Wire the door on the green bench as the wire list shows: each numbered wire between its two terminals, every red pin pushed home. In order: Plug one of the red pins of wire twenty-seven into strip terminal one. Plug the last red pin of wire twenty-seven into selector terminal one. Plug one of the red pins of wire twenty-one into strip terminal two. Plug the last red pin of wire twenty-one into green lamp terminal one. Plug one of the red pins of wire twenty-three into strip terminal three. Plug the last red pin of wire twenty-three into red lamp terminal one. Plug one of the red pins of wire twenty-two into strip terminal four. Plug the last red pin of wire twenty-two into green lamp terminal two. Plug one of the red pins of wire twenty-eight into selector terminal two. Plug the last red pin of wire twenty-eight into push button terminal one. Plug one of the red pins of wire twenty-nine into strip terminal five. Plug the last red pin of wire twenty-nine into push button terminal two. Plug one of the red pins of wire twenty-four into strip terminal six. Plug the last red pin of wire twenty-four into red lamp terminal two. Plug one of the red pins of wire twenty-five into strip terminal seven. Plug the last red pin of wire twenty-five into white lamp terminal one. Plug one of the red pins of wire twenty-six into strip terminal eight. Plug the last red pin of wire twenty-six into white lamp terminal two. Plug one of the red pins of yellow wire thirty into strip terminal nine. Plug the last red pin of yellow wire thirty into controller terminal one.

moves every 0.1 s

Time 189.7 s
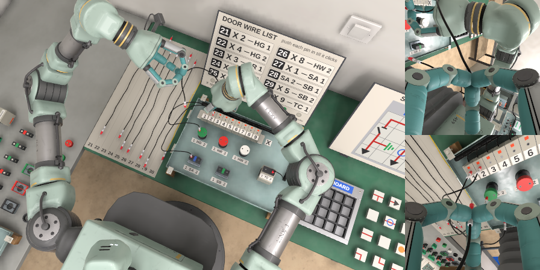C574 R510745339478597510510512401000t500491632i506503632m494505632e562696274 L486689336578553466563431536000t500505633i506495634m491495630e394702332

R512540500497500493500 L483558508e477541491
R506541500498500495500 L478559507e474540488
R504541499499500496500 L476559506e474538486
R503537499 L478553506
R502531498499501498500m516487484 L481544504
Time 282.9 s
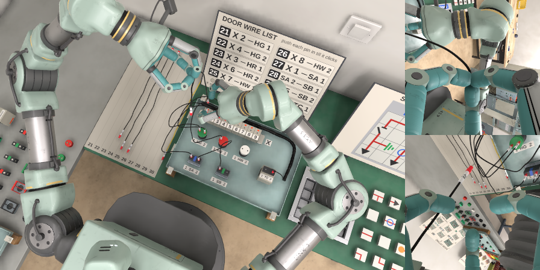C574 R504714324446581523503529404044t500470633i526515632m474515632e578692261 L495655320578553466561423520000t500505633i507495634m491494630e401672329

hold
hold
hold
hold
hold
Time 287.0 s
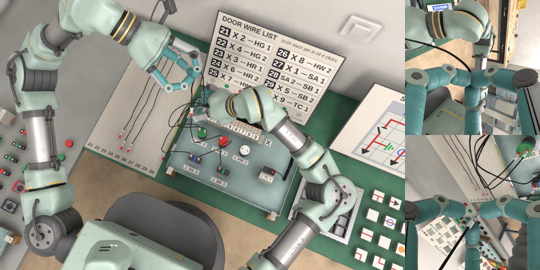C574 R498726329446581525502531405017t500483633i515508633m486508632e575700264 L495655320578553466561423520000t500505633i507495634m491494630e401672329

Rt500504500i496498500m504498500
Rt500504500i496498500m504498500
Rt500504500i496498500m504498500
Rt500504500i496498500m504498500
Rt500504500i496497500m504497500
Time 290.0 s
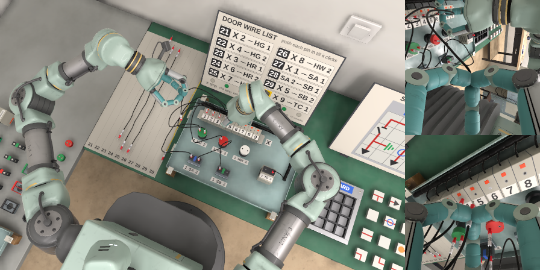C574 R524767334486599506511508401000t500491632i505503632m492505632e568703270 L486720336578553466561423519000t500505633i507495634m491494630e380713327

hold
hold
hold
hold
R502504499
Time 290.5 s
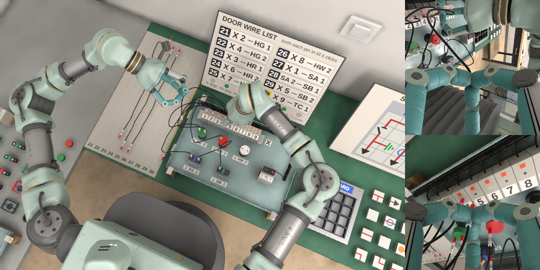C574 R524767334486599506511508401000t500491632i505503632m492505632e568703270 L486720336578553466561423520000t500505633i507495634m491494630e381713327

R503509500
R503511499
R501509499
R499506498
R498504497
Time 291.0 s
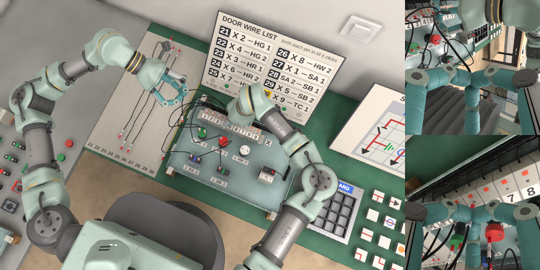C574 R525772335486599506511508401000t500491632i505503632m492505632e568706270 L486720336578553466561423520000t500505633i507495634m491494630e381713327

R497503497t499518484m522483475
R497503497
R499503498 L500499498
R500504498
R501506499
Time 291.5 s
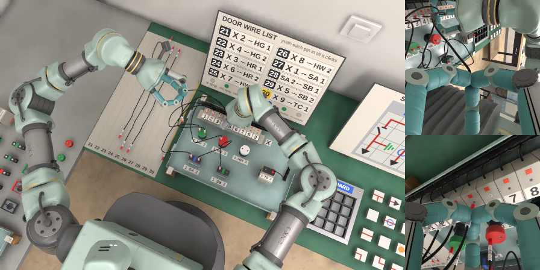C574 R524773334486599506511508401000t500491632i505503631m492505632e568707270 L486720336578553466561423519000t500505633i507495634m491494630e380713327

R501509499i481489480
R501512499
R501515498
R501514498
Rt500518485i480488478m524486476
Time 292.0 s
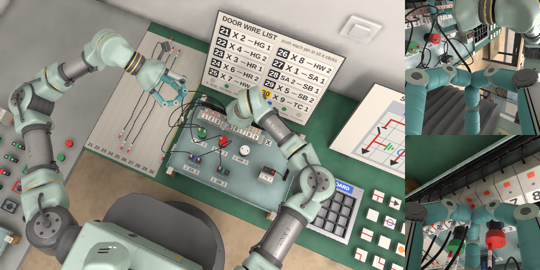C574 R524775334485599507511509401000t500491632i505503631m492505632e568708270 L485720336578553466561423519000t500505633i507495634m491494630e381713327

hold
hold
hold
R500510498t500517486i481488480m523486477
R500505498t500509494i490494492m512493491
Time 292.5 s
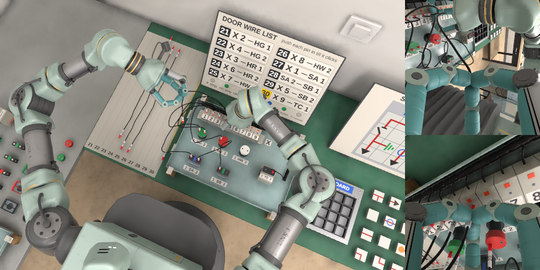C574 R524775334485599507511509401000t500491631i505503630m492505632e568708270 L485720336578553466561423519000t500505633i507495634m491494630e381713327

R500499498t500499500i499500500m501500500
R500498498t500498500i501501500m499501500
Rt500497500i503502500m498501500
R500498498t500496500i504502500m496501500
R500495498t500491500i510505501m492504500
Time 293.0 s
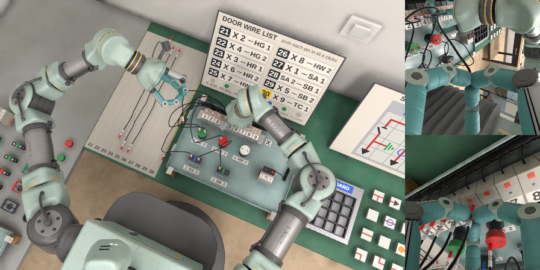C574 R524775334486599506511508401007t500487632i508505630m489507632e568708270 L486720337578553466561423520000t500505633i507495634m491494630e380713327

R501485498t500491500i511506501m491505500
R502474498t500493501i509505502
R503464498m496502501
R504459497500500501500t500497501i504502501m497501501 L503498498
R507454495501500503500t500492500i508505500m493504500 L512492496
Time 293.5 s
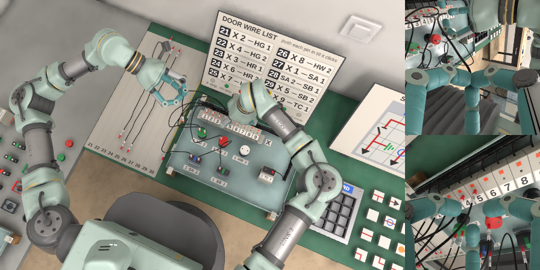C574 R525762334485599506511508401029t500477633i519511632m480512633e569701269 L486720336578553466561423520000t500505633i507495634m491494630e380713327

R511451493502500505500t500492500 L525485493
R517448488503500508500m495503500 L539479490
R522447483504500510500 L548475487
R527452473505500511500 L553476484
R528460463505500512500 L554478481
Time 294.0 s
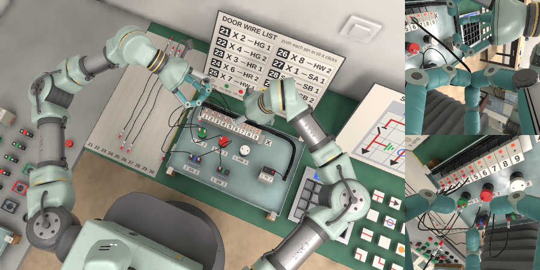C574 R533741328473595512509515402043t500470633i525515632m475515633e579692259 L504711332577553466561423519000t500505633i507495634m491494630e395708332

R528470453505500512500 L554484478
R527478448505500512500 L553489475
R527483445505500511500 L551496470
R526485446504500511500 L548501466
R519487450504500512500 L544508463
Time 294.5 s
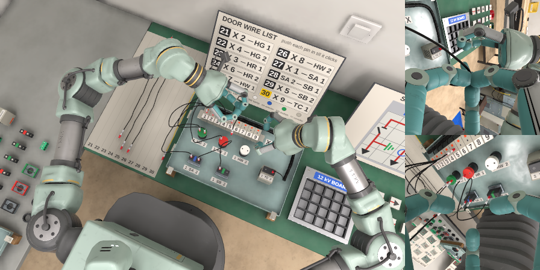C574 R545731305456588520505524403043t500470633i526515632m474515633e596694233 L527709320577554466562424519000t500505633i507495634m491494630e416705334

R510491458504500512500 L540511462
R495498476504500510500 L532512466
R484503494503499507500 L524509472
R483504504 L513505484
R489502504 L504502493500500499500
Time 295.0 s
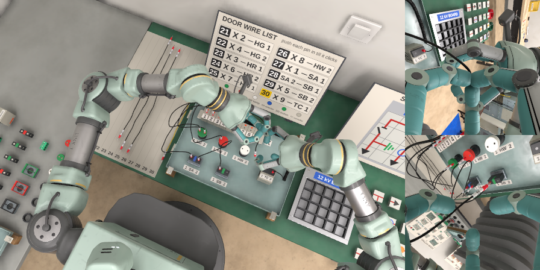C574 R543731298446581523503530405043t500470633i526515632m474515633e600700221 L540713308577554466561424520000t500505633i507495634m491494630e429707332

hold
hold
hold
hold
hold
